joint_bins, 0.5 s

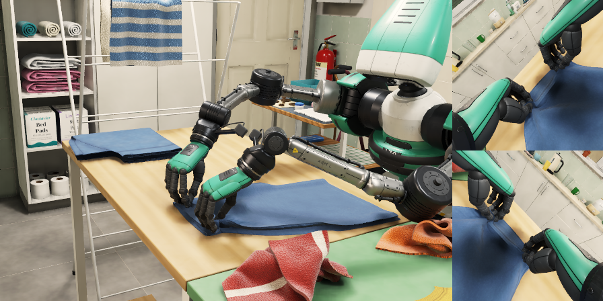R joints 121 29 -105 70 88 -48 28, 737 -91 18, 2 7 -100, 95 31 4, 0, tips 18 49 120, 24 60 125, 4 56 123, -12 55 122, -28 57 109. L joints 90 15 -49 65 50 -72 15, 737 43 19, 1 -8 -100, -93 37 -4, 0, tips 17 -48 120, 22 -61 125, 3 -60 124, -13 -56 122, -28 -57 109. Torso joints 104. Base. Camera 1225 901 478, -49 -82 -29, -87 50 3

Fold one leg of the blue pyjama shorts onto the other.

135 131 133 131 131 118 127 0 129 130 127 128 128 128 128 127 129 128 127 128 128 127 128 136 127 130 131 129 117 131 0 128 128 128 128 129 128 128 128 128 128 129 128 128 128 128 128 128 128 128
